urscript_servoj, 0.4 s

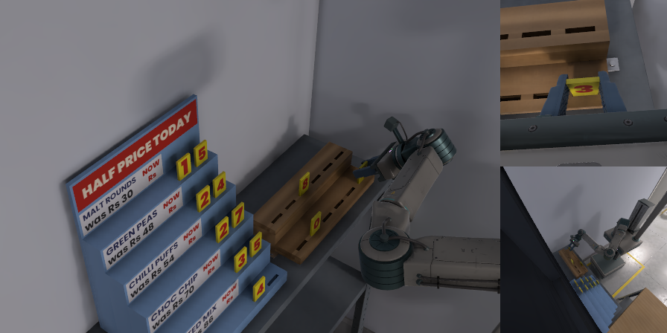R joints -37 101 -89 117 -32 -90 -85, 645 -120 58, 74 10 -67, 13 -99 0, 35. Torso joints 533. Camera 1 970 1121, 52 -55 -65, -72 -69 0
servoj([-0.6489, 1.7621, -1.5505, 2.0407, -0.5501, -1.5774, -1.4859])
rq_move(174)
set_torso([0.533])

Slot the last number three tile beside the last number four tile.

servoj([-0.6567, 1.7103, -1.6499, 2.0676, -0.6414, -1.6308, -1.4439])
rq_move(197)
